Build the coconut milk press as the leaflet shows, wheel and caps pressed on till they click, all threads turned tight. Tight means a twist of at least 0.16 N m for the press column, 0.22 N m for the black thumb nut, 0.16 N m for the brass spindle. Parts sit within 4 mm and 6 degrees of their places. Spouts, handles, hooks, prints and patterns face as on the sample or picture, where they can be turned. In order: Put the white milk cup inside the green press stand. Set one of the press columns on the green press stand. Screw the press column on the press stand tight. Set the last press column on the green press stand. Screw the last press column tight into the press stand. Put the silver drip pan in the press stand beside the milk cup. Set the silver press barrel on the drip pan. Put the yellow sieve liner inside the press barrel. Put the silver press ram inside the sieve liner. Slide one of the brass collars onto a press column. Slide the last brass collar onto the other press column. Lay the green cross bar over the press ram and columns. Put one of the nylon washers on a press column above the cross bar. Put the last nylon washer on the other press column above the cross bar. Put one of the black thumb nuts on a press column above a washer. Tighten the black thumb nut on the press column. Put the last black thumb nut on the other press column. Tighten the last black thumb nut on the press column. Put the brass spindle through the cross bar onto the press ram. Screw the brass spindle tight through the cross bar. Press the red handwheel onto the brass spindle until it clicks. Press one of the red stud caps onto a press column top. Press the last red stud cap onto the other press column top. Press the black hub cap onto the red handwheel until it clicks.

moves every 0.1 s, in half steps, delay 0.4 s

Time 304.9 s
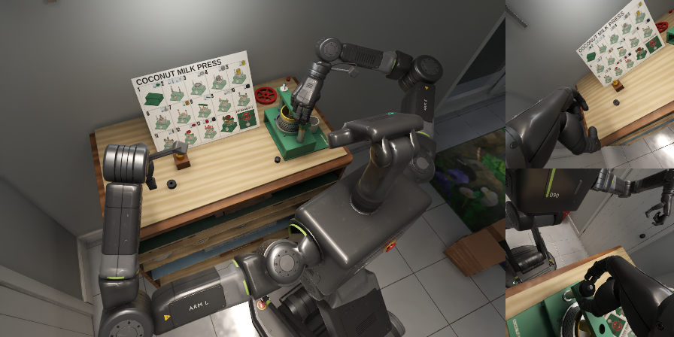C556 R546690433500600500452500412036t515521624i524572626m506572626r490540566l479539559e631656445 L437663356500600500541500409021t517478607i517428608m506457574r490460566l478461560e442663272

R503500499501420498500e437488497
R504500500501444498500e459482494
hold
R504498500502494501500
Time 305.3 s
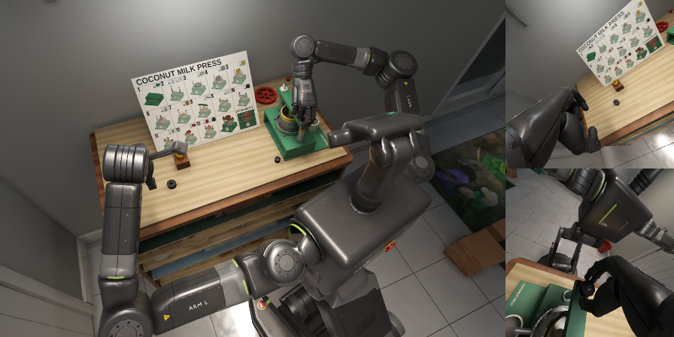C556 R545690433499600499532500405036t515521624i524572626m506572626r490540566l479539560e608654448 L436663356500600500541500409021t517478607i517428608m506457574r490460566l478461560e442663272

hold
hold
R500500500500504500500t500505500i500493500m500494500
R500500500500510500500
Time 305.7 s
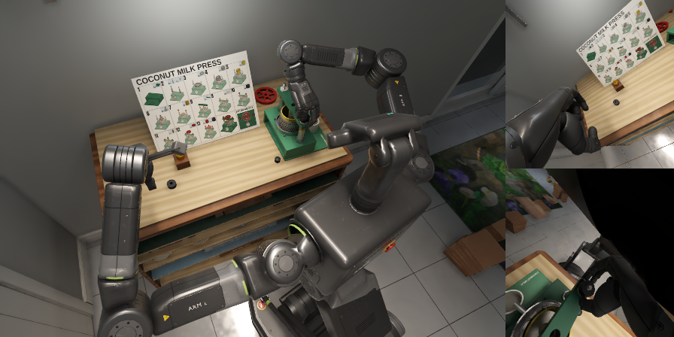C556 R545690433500600500554499416036t515521624i524572626m506572626r490540566l479539560e603652448 L436664355500600500541500409021t517478607i517428608m506457574r490460566l478461560e442663272

R503498499500526500500t500505500i500493500m500494500
R504498500500542500500t500501500i500497499m500498499e532498501
R503498502500568500500t501508498i499494498m500495498r500500499l500500499
R503498502500588500500t502517495i498491497m500492496r500500497l500500497e572496497
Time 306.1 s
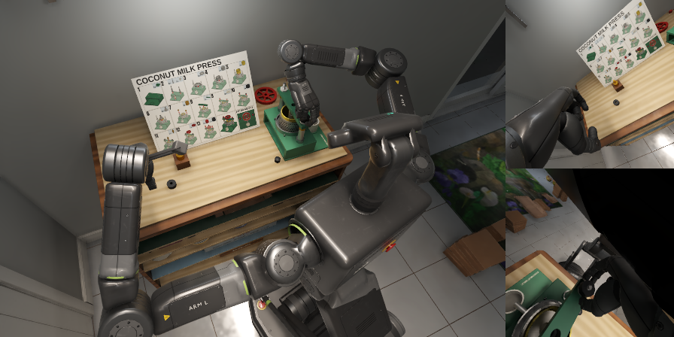C556 R545690433500600500552500414029t515524624i524568626m506568626r490540566l479539560e604652448 L436663355500600500541500409021t517478607i517428608m506457574r490460566l478461560e442663272

R503498502499598502500t502522493i498488496m499489495l501500497
R502498501501600503500m499489496r500500497
R503498499502600501500i498488497m499488496r500500497l501501498e590500482
R503498499500600500500l501500498
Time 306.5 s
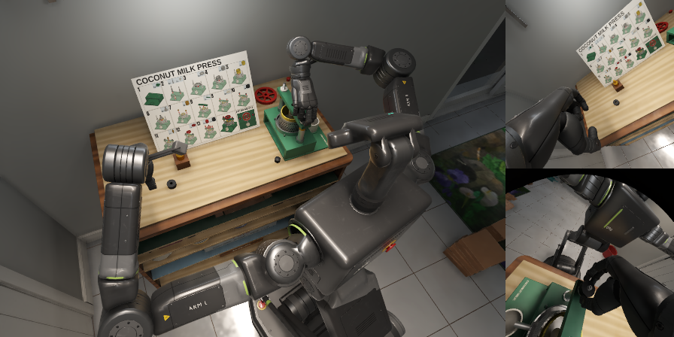C556 R546690433501600500507500400026t515526624i524566626m506567626r490540565l478539559e614652447 L436663356500600500541500409021t517478607i517428608m506457574r490460566l478461560e442663272

R502498501499600502500t503520494r500500497l500500498e583492471
R502498501501600503500r500500497l500500498
R502498501502598501500
R502498501500594500500r500501497l500501498e547482472
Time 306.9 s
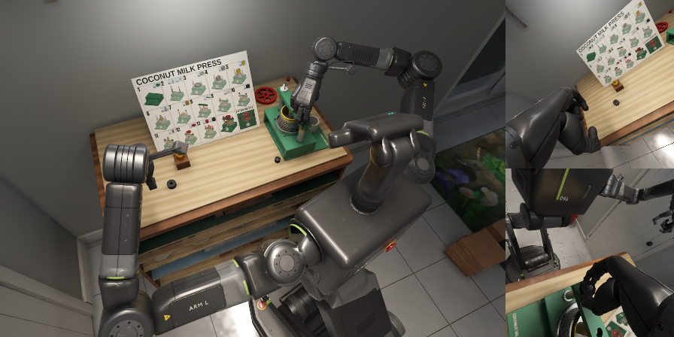C556 R546690433501600500437501422025t514527624i524566626m506567625r490540561l479540555e633652444 L437663355500600500541500409021t517478607i517428608m506457574r490460566l478461560e442663272

R502498501500592500500e533468473
R503498499502588501500
R503498499502586501500r499501499l500501499
R503498499500588500500e478448489
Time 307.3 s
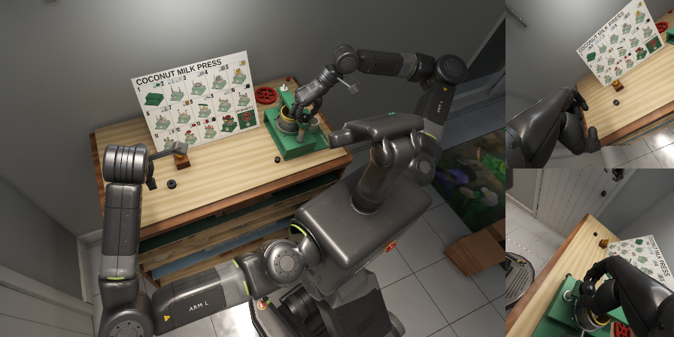C556 R546690432501600500403501475025t515527624i524566626m506567625r490540559l479540553e644651439 L437663355500600500541500409021t517478607i517428608m506457574r490460566l478461560e442663272

R503498499501590498500
R503498499501594498500r500501499
R503498499501598498500e415422491
R503498499501600498500
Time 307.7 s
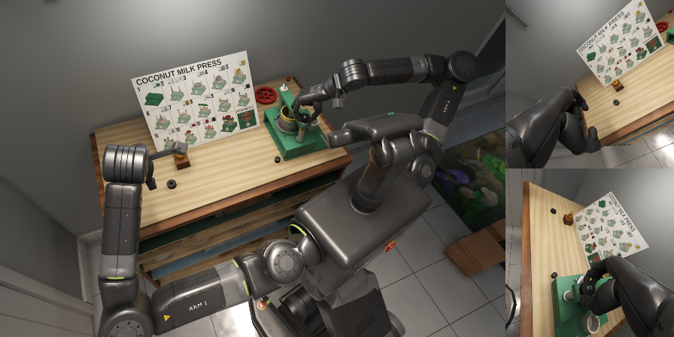C556 R546690432499600499412500547025t515527624i524566626m506567625r490542557l478541552e646641434 L437663356500600500541500409021t517478607i517428608m506457574r490460566l478461560e442663272

R503498499499602497500e391426479
R503498499499602497500
R503498499501596498500
R503498499501584498500e416470477
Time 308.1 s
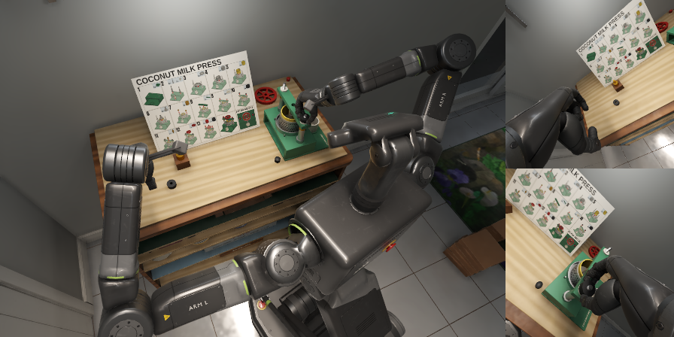C556 R546690432499600500455500589025t515527624i524566626m506567626r490542556l478542551e635630433 L437663356500600500541500409021t517478607i517428608m506457574r490460566l478461560e442663272

R503498499499564497500
R503498499499532497500
hold
R504498498500502500500
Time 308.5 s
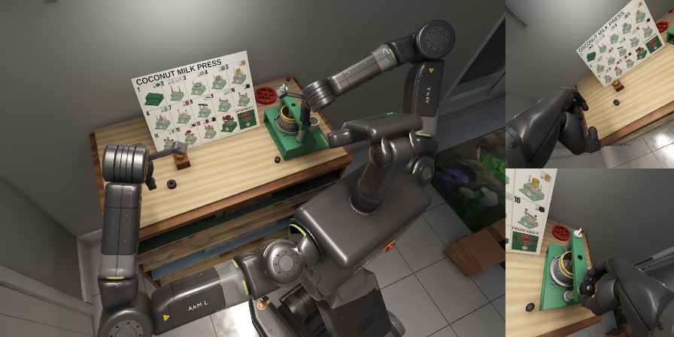C556 R545691433499600500532500595025t515527624i524566626m506567625r490542556l478542551e609616428 L436664356500600500541500409021t517478607i517428608m506457574r490460566l478461560e442663272

hold
R503498499
R503498499500498500500t501512497i499493498m500493498
R503498499500494500500t500502500i500499500m500499500
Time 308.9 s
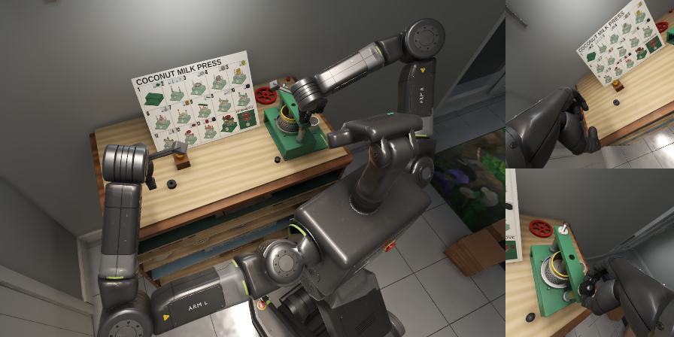C556 R545690433500600500546500589025t516527624i524566626m506567625r490542556l478542551e605615427 L437663356500600500541500409021t517478607i517428608m506457574r490460566l478461560e442663272

R503498499500486500500t500499500i500501500m500501500
R504498500500472500500t500499500i500501500m500501500
R504498500498450499500t499498500i500502500m500502500
R502500501497424501500t499498500i500502500m500503500e571522517
R503500502499408502500t499496500i500503500m500504500
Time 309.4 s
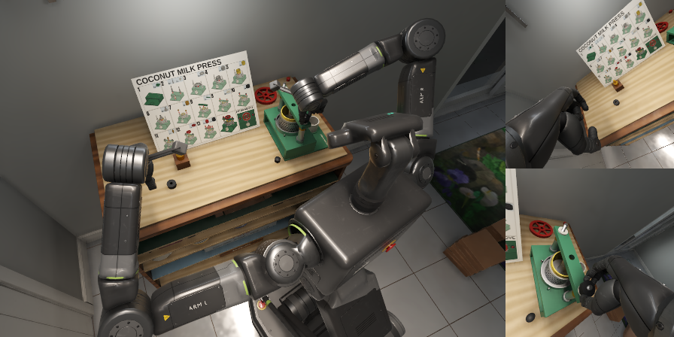C556 R545690432500600501544499590026t516526624i524566626m506567626r490542556l478542551e606615427 L436663355500600500541500409021t517478607i517428608m506457574r490460566l478461560e442663272

R504498500502402501500t500498500
R504500500500400500500i500503500r500499501l500499501e604566518
R502500501500400500500r500497503l500498504
R502498501500404500500i499501499m501500499r500499506l500499503
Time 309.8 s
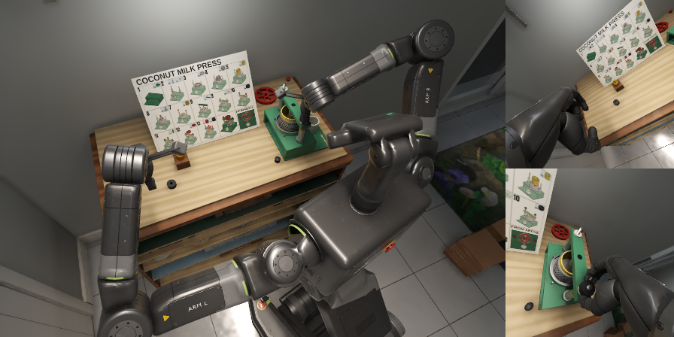C556 R545690432500600499500501600031t516523624i524570626m506570626r490542556l478542551e621620431 L436663355500600500541500409021t517478607i517428608m506457574r490460566l478461560e442663272

R502498501500408500500t499500500r500499505l501498503
R501498503499410502500i500499499l501499504e549558504
R501500503499410502500r500500502l501499504
R501498503500410500500r500500502l500501503e507562520
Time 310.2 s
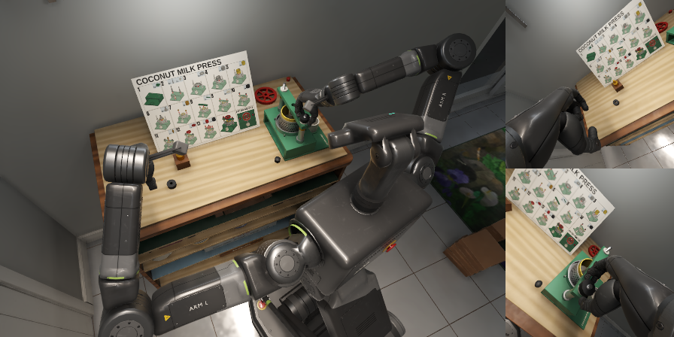C556 R546691432501600500432500574036t516522624i524573626m506573626r490540558l478540554e641636434 L437663355500600500541500409021t517478607i517428608m506457574r490460566l478461560e442663272

R501500503500408500500r500500502l500500502e486570531
R502502504500404500500r500500502
R501500503502402501500r500500502
R499500502500400500500
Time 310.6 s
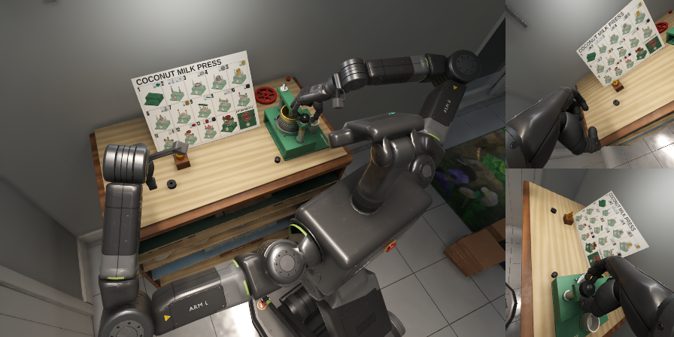C556 R546690432500600500403500524036t515522624i524572625m507572625r490540562l479539557e648644435 L437663355500600500541500409021t517478607i517428608m506457574r490460566l478461560e442663272

R500500500500400500500
R500500500500400500500e422502525
R500498500500400500500
R500498500500400500500e408496517
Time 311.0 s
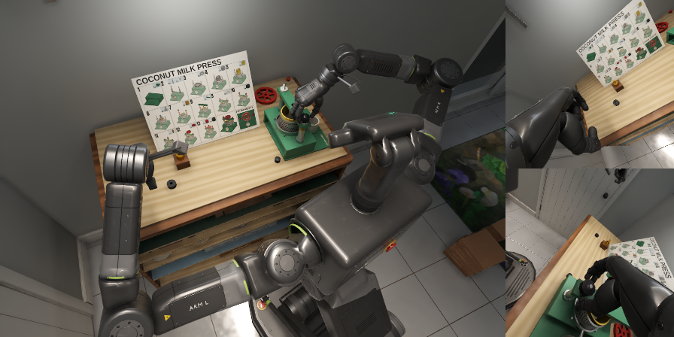C556 R546690433500600500415500447036t515522624i524572625m507572625r490540565l478539559e638656443 L437663356500600500541500409021t517478607i517428608m506457574r490460566l478461560e442663272

R500500500502402501500e413486509
R500500500502402501500
R502498501501412498500e425496501
R502498501501426498500e442484496
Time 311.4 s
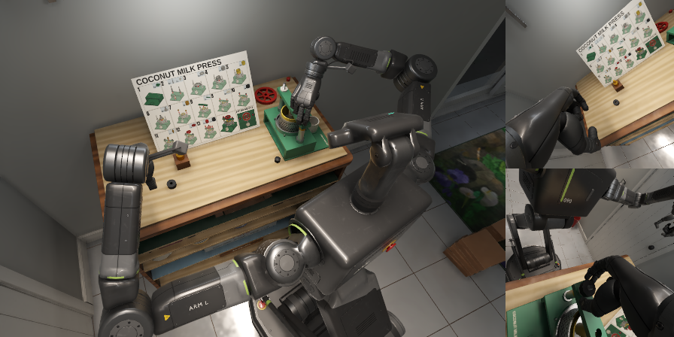C556 R546690433500600500466500406036t515522624i524572625m507572625r490540566l479539559e625656447 L437663356500600500541500409021t517478607i517428608m506457574r490460566l478461560e442663272

R503498499500452500500e466478494
R503500499500480500500
R504498500
hold
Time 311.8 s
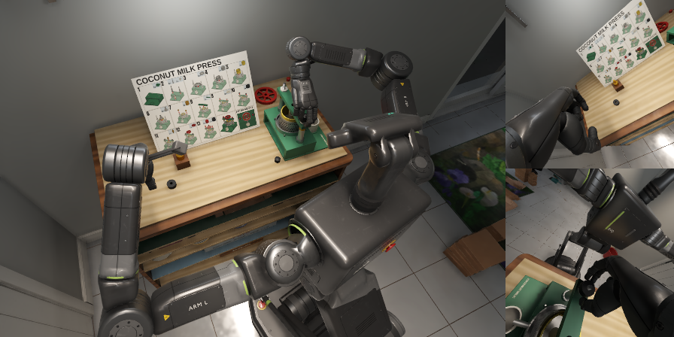C556 R545690433500600500535500406036t515522624i524572625m507572625r490540566l479539559e608655448 L436663356500600500541500409021t517478607i517428608m506457574r490460566l478461560e442663272

hold
hold
hold
R500500500502500501500
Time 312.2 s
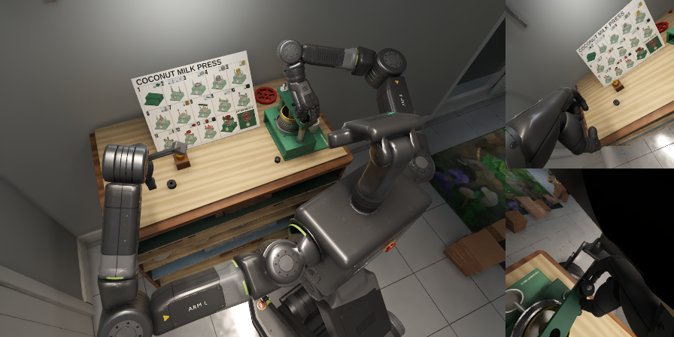C556 R545690433500600499555499416036t515522624i524572625m507572625r490540566l479539559e603652448 L436663355500600500541500409021t517478607i517428608m506457574r490460566l478461560e442663272

hold
hold
hold
R504498500500504500500t500504500i500497500m500496500
R504498500500510500500t500505500i500496500
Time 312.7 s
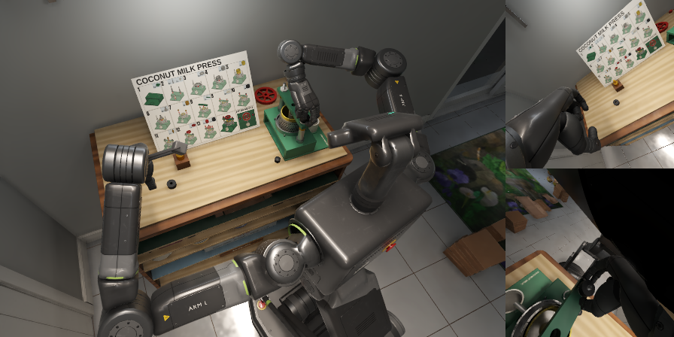C556 R545690433500600500554500416036t515522624i524572625m507572625r490540566l479539559e603652448 L436663355500600500541500409021t517478607i517428608m506457574r490460566l478461560e442663272

R504500500500524500500t500505500m500496500
R504500500500542500500t500504500i500496500m500495500
R504500500500568500500t501499500i500501500e554498500
R504498500500588500500t502507499i499498500m500497499
R504498500499598502500t502516496i498495499m499494498r500500497l501501498e584496492
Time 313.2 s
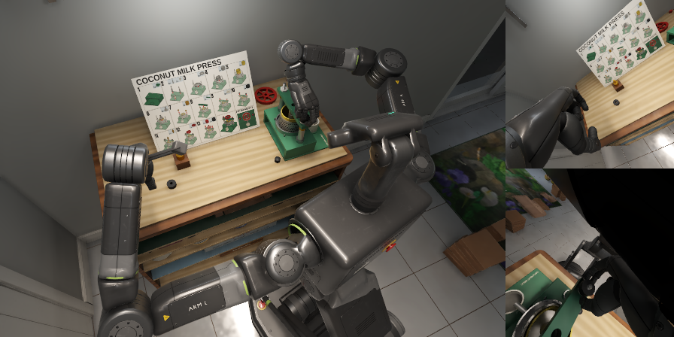C556 R545690433500600500550500413030t515525624i524569625m507569625r490540566l479539559e605653448 L436663355500600500541500409021t517478607i517428608m506457574r490460566l478461560e442663272

R503500502499598502500t502522494i498490498m499491496
R503498499500598500500m499490496r500500497l501500497
R503498499502600501500t501514496i500493498m500491497r500500497l501500497e589500476
R503498499502600501500r500500497
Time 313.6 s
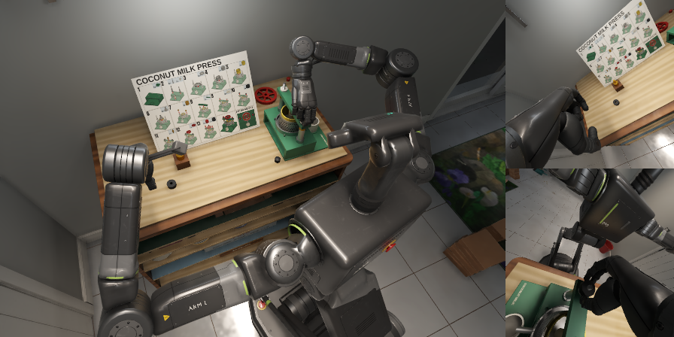C556 R546691433501600501507500400029t515525625i524569625m507568626r490540566l479539559e614653448 L436664355500600500541500409021t517478607i517428608m506457574r490460566l478461560e442663272

R502498501499600502500t501515496i499493498r500500497l500500498e575490468
R502498501499598502500t502517495i499492498m499490496r500500497l500500498
R502498501502596501500t502521494i498490498m499488496l500500498
R502498501500592500500r500501498l500501498e530470474
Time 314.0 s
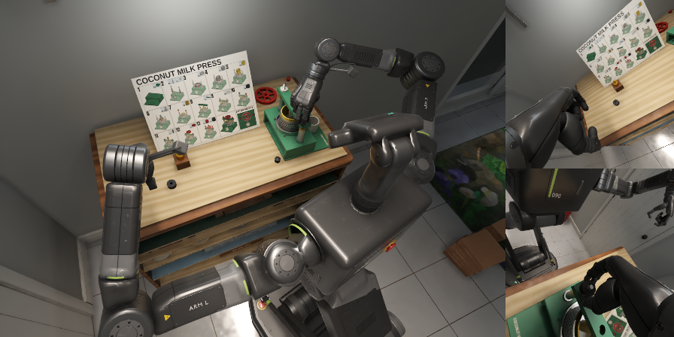C556 R546691433501600501430501428025t515527624i524567625m506568625r490540562l479539556e637652442 L437663356500600500541500409021t517478607i517428608m506457574r490460566l478461560e442663272

R502498501500588500500r500501498l500501498
R502498501500588500500t502520494i499490497
R502500501500588500500e477452491
R502500501500590500500t501514496i499492498m500490497r499501499l500501499
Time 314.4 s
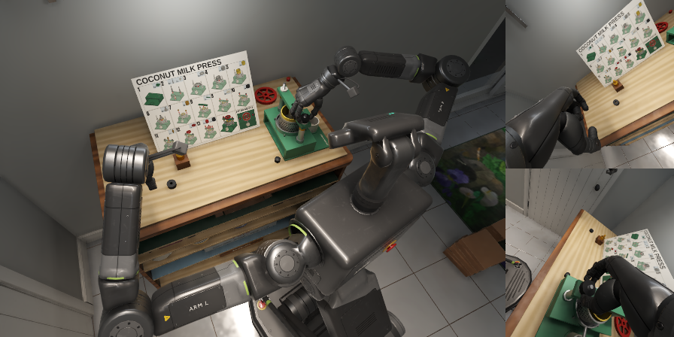C556 R546691432500600500401501483025t514528624i524567625m506568625r490540559l479540554e646650438 L437663355500600500541500409021t517478607i517428608m506457574r490460566l478461560e442663272

R502498501500594500500t501516495i499492498m500489496
R502500501500598500500t501519494i498490497r499502499e415422491
R502500501498600499500t501518495
R502498501498602499500t501513496i499493498m499491497e393428480
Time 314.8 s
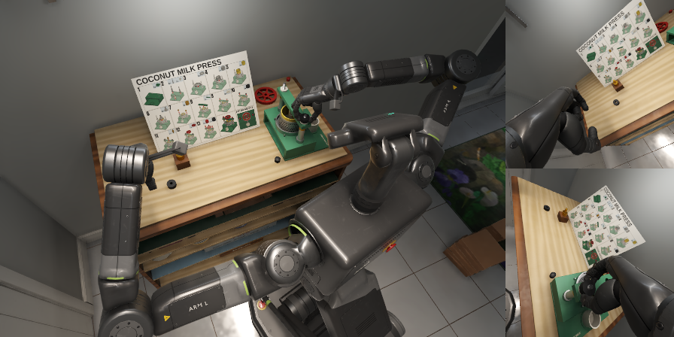C556 R546691432500600500412500547025t515528624i524567625m506568625r491541557l479541552e646641434 L437663355500600500541500409021t517478607i517428608m506457574r490460566l478461560e442663272

R503498502500600500500t501515496
R503498502500594500500t501514496
R503500502500584500500e418472481
R504498500500564500500
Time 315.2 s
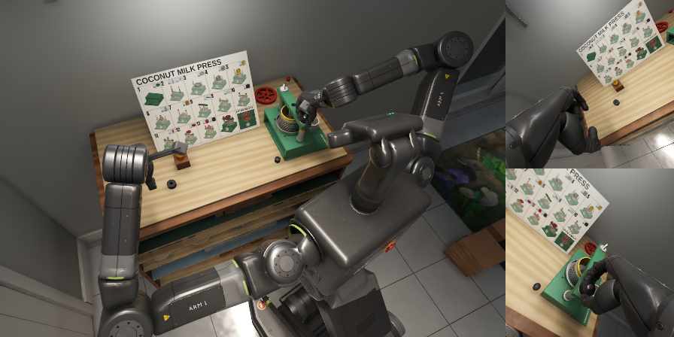C556 R546691432500600500464500593025t515528624i524567625m507568625r490542556l478542551e629626433 L436663355500600500541500409021t517478607i517428608m506457574r490460566l478461560e442663272

R504498500500532500500
R504498500500510500500t501517495i498493498r500501500
Rt501519495i498492498m500490497
Rt501522493i498491497m499489496
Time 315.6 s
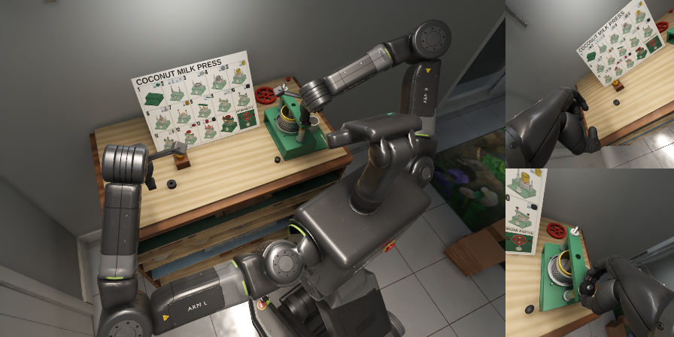C556 R545691432500600500532500595025t515527624i524566625m506568625r490542556l478542551e609617429 L436663355500600500541500409021t517478607i517428608m506457574r490460566l478461560e442663272

R503498499500500500500
hold
Ri499491498
hold
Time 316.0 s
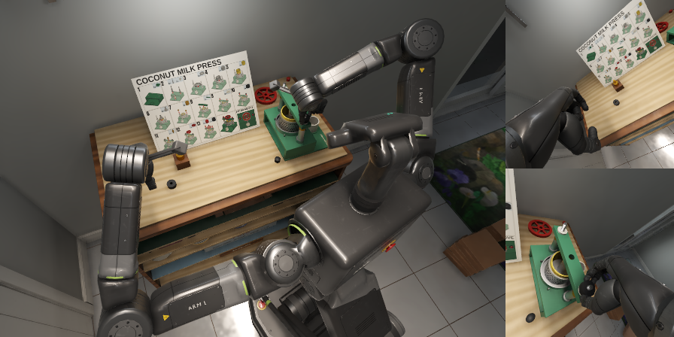C556 R545691433500600500546500589025t515527624i524566625m507567625r490543556l478542551e605616428 L436663356500600500541500409021t517478607i517428608m506457574r490460566l478461560e442663272

Rt501515496i499494498m500492497
R504498500499494502500t500504499i499498499m500498499
R503498499497486501500t500499500i500501500m500501500
R503498499498472499500t500499500i500501500
R503500499500454500500t499498500i500502500m500502500
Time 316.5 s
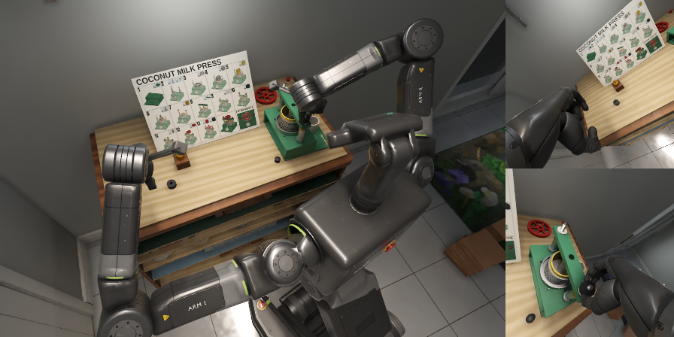C556 R545691432500600501547499588025t515527624i524566625m506567625r490543556l478542551e605615427 L436663356500600500541500409021t517478607i517428608m506457574r490460566l478461560e442663272

R503500499499430502500t499498500i500502500m500503500
R504498500499408502500t499497500i500503500m500503500e591534520
R503498502499400502500
R502498501499402502500t500499500i500501500
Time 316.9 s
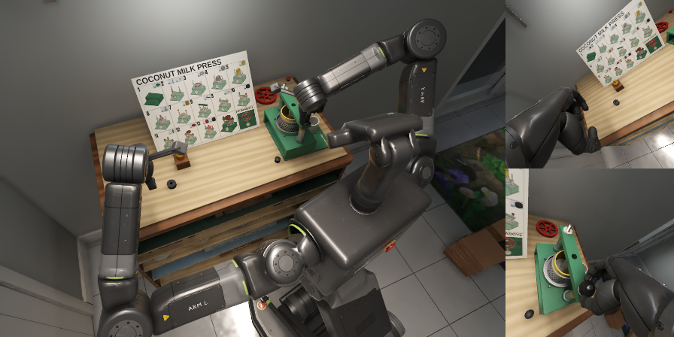C556 R545691432501600500529500596029t516524624i524569625m506569626r490543556l478542551e609617429 L436663355500600500541500409021t517478607i517428608m506457574r490460566l478461560e442663272

R502500501500400500500t500499500r500499502l500499501e599572513
R502500501502402501500r500500504l501497503
R502498501499404502500r500499504l501498505
R502498501499408502500r500497504l500499503e555560502
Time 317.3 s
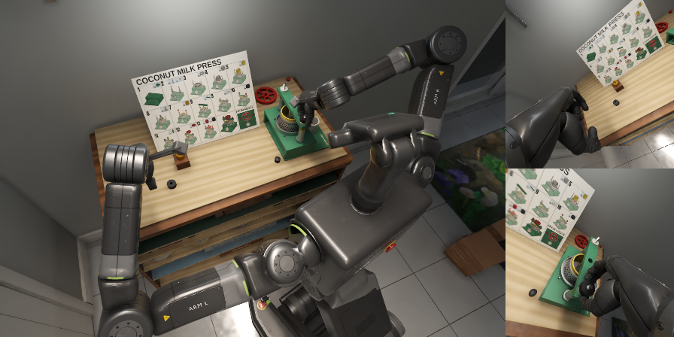C556 R546691432501600499459501591035t515522624i524571625m506572626r490543556l478542551e630628434 L437663355500600500541500409021t517478607i517428608m506457574r490460566l478461560e442663272

R501498503499410502500r500498504l500500502
R501498503500414500500r500499504l500501503e512552514
R501500503500410500500r500500504e491564527
R501502503500404500500r500500502l500501503e474556531
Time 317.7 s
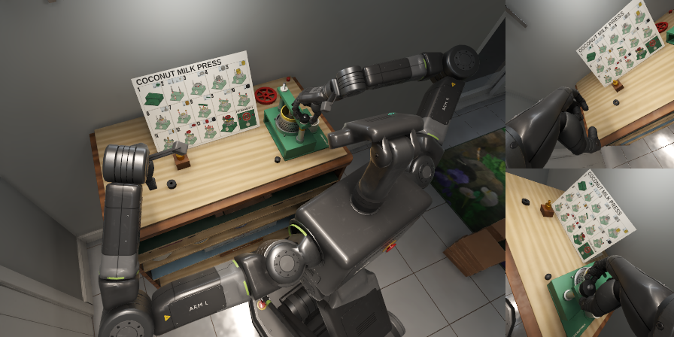C556 R546691432501600500409501542035t515522624i524571625m506572626r490542561l479539555e646642435 L437663355500600500541500409021t517478607i517428608m506457574r490460566l478461560e442663272

R501500503500402500500r500500502l500500502
R501500503500400500500
R499498502499398502500
R500498500499398502500l501499500
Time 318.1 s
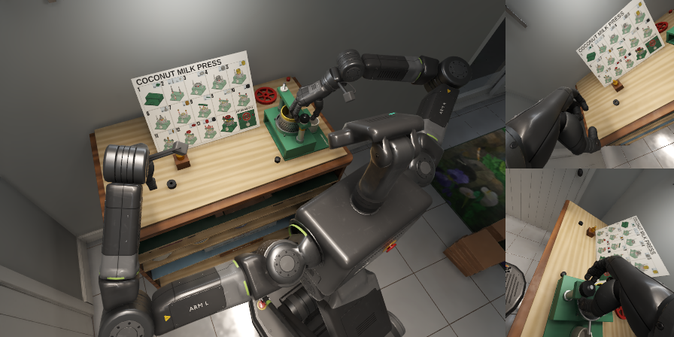C556 R546691432501600500401501485035t515522624i524571625m506572626r490540565l478540558e647651438 L437663355500600500541500409021t517478607i517428608m506457574r490460566l478461560e442663272

R500500500502400501500e417500522
R500500500502402501500
R500498500500400500500e412488510
R500500500500400500500
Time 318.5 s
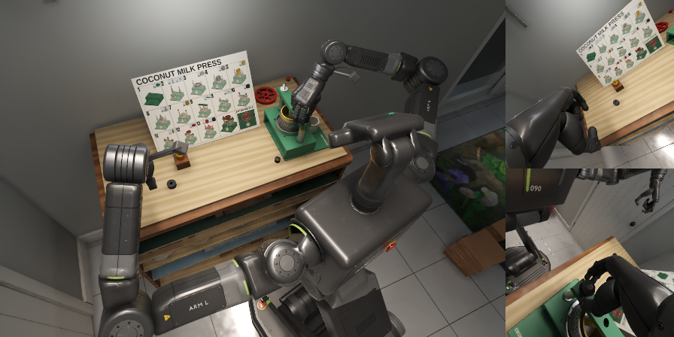C556 R546691433500600499445500416035t515522624i524571625m506572626r490540566l478540559e630657446 L437663356500600500541500409021t517478607i517428608m506457574r490460566l478461560e442663272

R501500498501408498500e423490500
R503500499501420498500e439488496
R503496502503446499500e462478493
R503498502502478501500
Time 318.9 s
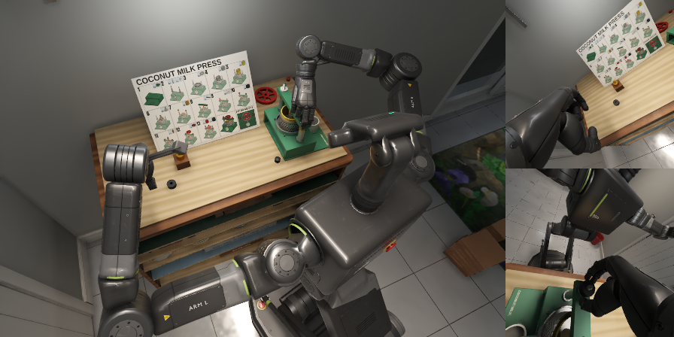C556 R546691433500600499507499400035t515522624i524571625m506572626r490540566l479539559e617656448 L437663356500600500541500409021t517478607i517428608m506457574r490460566l478461560e442663272

hold
R503502499500500500500
hold
R501498498t500501500m500499500
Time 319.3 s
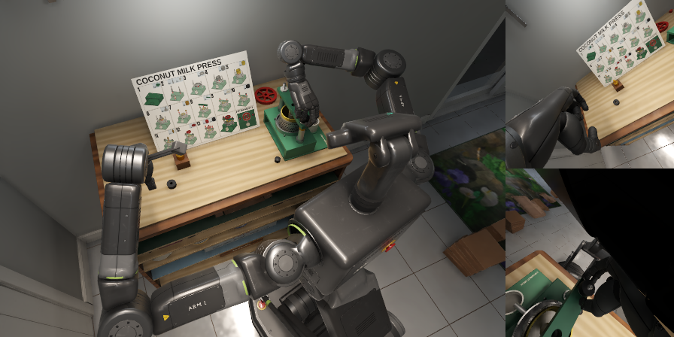C556 R545690433500600500554500416035t515522624i524571625m506572626r490540566l479539559e603653448 L436663355500600500541500409021t517478607i517428608m506457574r490460566l478461560e442663272

R503498499500504500500t500505500i500496500m500495500
R503498499500506500500
R503498499500518500500t500505500i500496500m500494500
R503498499500534500500t501500500i500501500m500494500e523496500
